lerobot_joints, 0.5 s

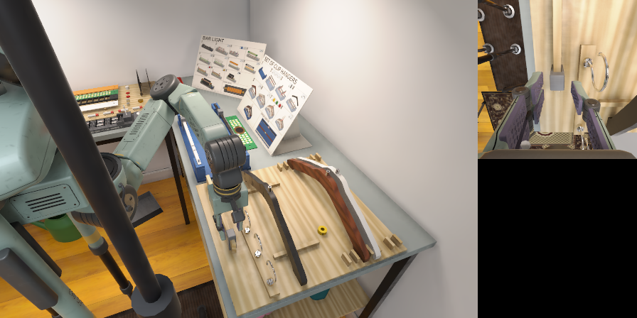R joints -54 108 68 137 62 90 5, 500 -105 99, 0 0 -100, 100 -4 0, 38. Torso joints 603. Base. Camera 376 -520 681, 27 73 -63, 93 -37 -3
{"j1.pos": -53.7, "j2.pos": 108.3, "j3.pos": 68.5, "j4.pos": 137.4, "j5.pos": 62.1, "j6.pos": 90.3, "j7.pos": 5.2, "grip.pos": 32, "t1.pos": 602.7, "forward.pos": 0.0, "left.pos": 0.0, "turn_left.pos": 0.0}

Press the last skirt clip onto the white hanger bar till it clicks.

{"j1.pos": -53.4, "j2.pos": 106.7, "j3.pos": 73.6, "j4.pos": 139.8, "j5.pos": 66.9, "j6.pos": 87.3, "j7.pos": 3.8, "grip.pos": 32, "t1.pos": 602.7, "forward.pos": 0.0, "left.pos": -0.1, "turn_left.pos": 0.0}
